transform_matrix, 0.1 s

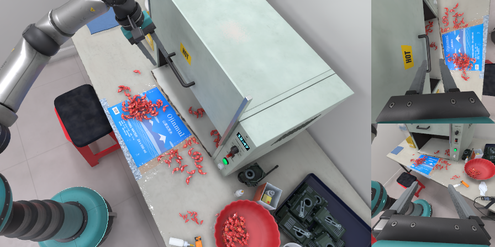R 402 -86 1162, -1 80 -60, 93 -21 -29, 80. L 327 567 1142, 42 7 -90, -65 -67 -36, 32. Camera 507 121 1699, -6 41 -91, 96 28 6
right matrix: 0.358 0.934 -0.009 0.402 0.559 -0.206 0.803 -0.086 0.748 -0.293 -0.596 1.162; gripper: 0.080
left matrix: 0.634 -0.648 0.422 0.327 -0.737 -0.672 0.075 0.567 0.235 -0.358 -0.904 1.142; gripper: 0.032

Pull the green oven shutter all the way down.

right matrix: 0.358 0.934 -0.010 0.402 0.559 -0.206 0.803 -0.086 0.748 -0.293 -0.596 1.162
left matrix: 0.644 -0.664 0.380 0.338 -0.745 -0.657 0.115 0.576 0.173 -0.357 -0.918 1.137
